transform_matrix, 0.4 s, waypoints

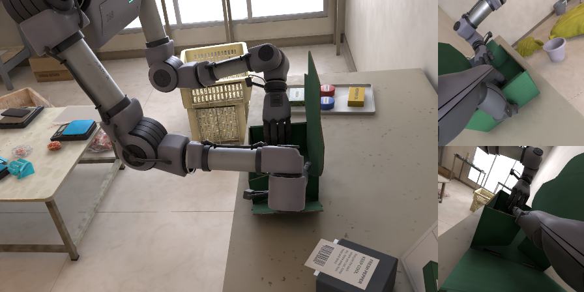R 449 -103 808, -12 35 -93, 2 94 35, 26, tips 49 106 74, 30 141 100, 5 153 102, -20 145 97, -44 122 85. L 398 104 831, 1 -8 -100, -9 99 -8, 21, tips 16 -33 123, 22 -69 125, 5 -69 125, -13 -68 121, -32 -65 109. Base. Camera 574 -929 1512, -26 80 -54, 96 23 -13
right matrix: -0.993 0.024 -0.118 0.449 -0.019 0.937 0.349 -0.103 0.119 0.348 -0.930 0.808; gripper: 0.026; thumb: 0.049 0.106 0.074; index: 0.030 0.141 0.100; middle: 0.005 0.153 0.102; ring: -0.020 0.145 0.097; little: -0.044 0.122 0.085
left matrix: -0.996 -0.089 0.006 0.398 -0.089 0.993 -0.083 0.104 0.002 -0.083 -0.997 0.831; gripper: 0.021; thumb: 0.016 -0.033 0.123; index: 0.022 -0.069 0.125; middle: 0.005 -0.069 0.125; ring: -0.013 -0.068 0.121; little: -0.032 -0.065 0.109
base: 0.000 0.000 0.000

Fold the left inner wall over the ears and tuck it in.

right matrix: -0.992 0.023 -0.126 0.446 -0.023 0.935 0.353 -0.102 0.126 0.353 -0.927 0.803; gripper: 0.028; thumb: 0.051 0.105 0.074; index: 0.031 0.143 0.097; little: -0.044 0.124 0.084
left matrix: -0.996 -0.086 0.004 0.397 -0.086 0.994 -0.073 0.107 0.002 -0.073 -0.997 0.825; gripper: 0.006; thumb: 0.015 -0.052 0.116; index: 0.021 -0.053 0.121; middle: 0.005 -0.063 0.123; ring: -0.013 -0.065 0.121
